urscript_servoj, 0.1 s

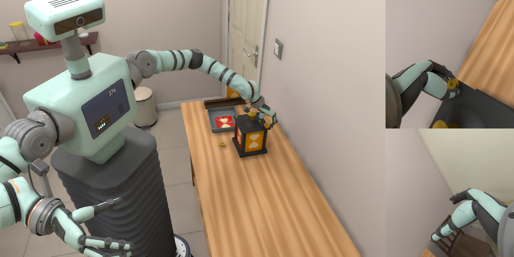R joints 3 77 25 127 -131 55 -86, 447 -339 582, 61 74 -27, 77 -63 1, 81, tips 13 -10 103, 18 89 104, 3 90 105. L joints 19 74 -35 83 67 -47 49, 464 529 174, -1 0 -100, -96 -28 1, 21, tips 13 -24 104, 20 -57 105, 5 -56 105. Torso joints 426. Base. Camera 709 -501 1008, -41 65 -63, 87 49 -6
servoj([0.0483, 1.3407, 0.4329, 2.2115, -2.2942, 0.9679, -1.5015]) # right
rq_move(0) # right
set_thumb([0.013, -0.010, 0.103]) # right
set_index([0.018, 0.089, 0.104]) # right
set_middle([0.003, 0.090, 0.105]) # right
servoj([0.3271, 1.2873, -0.6048, 1.4445, 1.1738, -0.8262, 0.8472]) # left
rq_move(190) # left
set_thumb([0.013, -0.024, 0.104]) # left
set_index([0.020, -0.057, 0.105]) # left
set_middle([0.005, -0.056, 0.105]) # left
set_torso([0.426])
set_base([0.000, 0.000, 0.0000])

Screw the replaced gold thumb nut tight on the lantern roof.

servoj([0.3431, 1.3052, -0.6306, 1.3569, 1.5145, -0.6946, 0.2648]) # left
rq_move(237) # left
set_thumb([0.014, -0.039, 0.099]) # left
set_index([0.019, -0.048, 0.103]) # left
set_middle([0.005, -0.048, 0.102]) # left
